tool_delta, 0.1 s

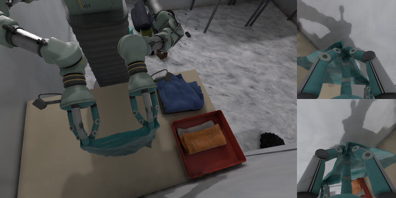R -152 422 80, 26 34 -90, -9 94 33, 0, tips 0 -10 147, 4 5 146, -5 4 148. L 26 422 129, 26 34 -91, 9 -94 -33, 1, tips 0 8 148, 2 -7 146, -7 -6 148. Base. Camera 897, 4 90 44, 100 -5 0

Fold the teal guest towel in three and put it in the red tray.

R500500500500500500537t500528481i469480471m533480469 L500500500500500500538t500471480i472522472m534522468 B500500500
